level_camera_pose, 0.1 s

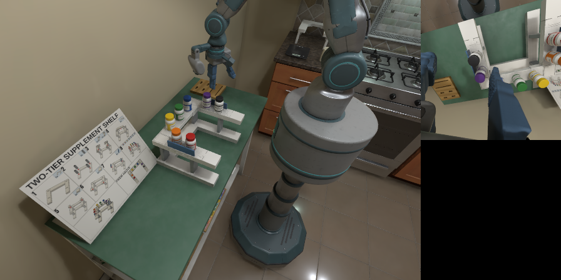R 33 516 816, -1 100 1, -82 0 -58, 90. Base. Camera 844, 3 72 69, 100 -4 0
R508629454499600501418500442090 B500500500

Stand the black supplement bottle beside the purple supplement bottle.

R505622448500600501418500442090
